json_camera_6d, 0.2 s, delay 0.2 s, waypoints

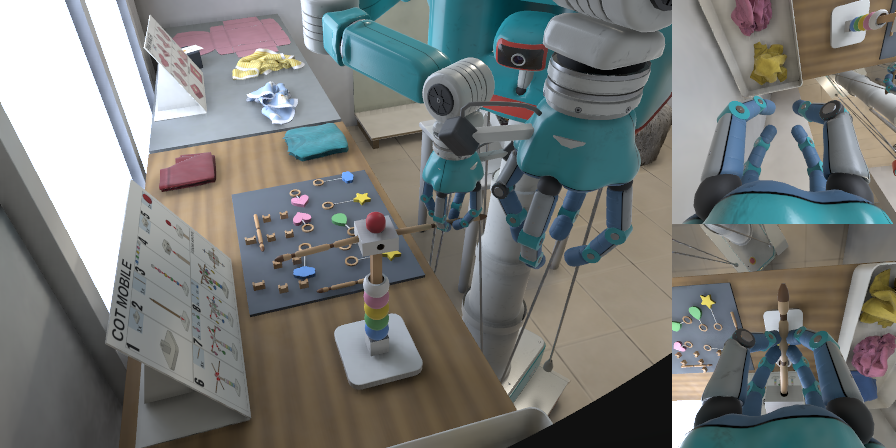R 177 -6 756, 10 78 62, -56 56 -61, 11, tips 0 -13 122, 12 0 122, 0 12 122, -12 0 122. L 180 14 411, 6 78 62, -73 -39 56, 30, tips 0 22 123, 22 0 123, 0 -22 123, -22 0 123. Base. Camera 771, -6 -78 -62
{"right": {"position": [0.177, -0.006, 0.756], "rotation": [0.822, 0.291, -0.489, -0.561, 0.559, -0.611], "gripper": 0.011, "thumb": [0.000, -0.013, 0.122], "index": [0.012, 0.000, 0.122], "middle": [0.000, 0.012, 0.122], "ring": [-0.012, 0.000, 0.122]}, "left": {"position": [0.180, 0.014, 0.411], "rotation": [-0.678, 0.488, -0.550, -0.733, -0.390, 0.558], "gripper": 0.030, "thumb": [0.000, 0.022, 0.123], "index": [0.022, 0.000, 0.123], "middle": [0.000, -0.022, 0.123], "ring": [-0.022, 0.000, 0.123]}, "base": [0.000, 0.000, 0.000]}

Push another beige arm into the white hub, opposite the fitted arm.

{"right": {"position": [0.169, -0.005, 0.755], "rotation": [0.823, 0.291, -0.488, -0.560, 0.558, -0.612], "gripper": 0.000, "thumb": [0.000, 0.000, 0.115], "index": [-0.008, -0.002, 0.110], "middle": [-0.002, -0.007, 0.110], "ring": [0.007, -0.002, 0.109]}, "left": {"position": [0.180, 0.014, 0.410], "rotation": [-0.678, 0.487, -0.550, -0.733, -0.389, 0.558], "gripper": 0.031, "thumb": [0.000, 0.023, 0.123], "index": [0.021, 0.000, 0.123], "middle": [0.000, -0.021, 0.123], "ring": [-0.021, 0.000, 0.123]}, "base": [0.000, 0.000, 0.000]}
